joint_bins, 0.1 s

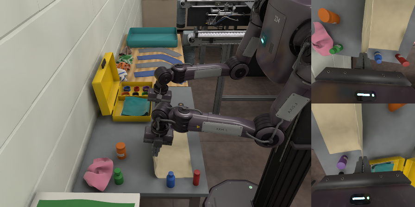R joints 13 0 -12 82 -12 -86 -67, 541 -134 140, 14 0 -99, 99 1 14, 2. L joints 12 0 -10 83 -10 -87 -69, 540 147 143, 15 0 -99, -99 0 -15, 2. Torso joints 929. Base. Camera 503 854 905, 4 -81 -59, -100 -3 -2

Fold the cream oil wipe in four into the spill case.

122 131 125 133 130 133 131 0 122 131 125 133 129 133 130 2 128 128 128 128
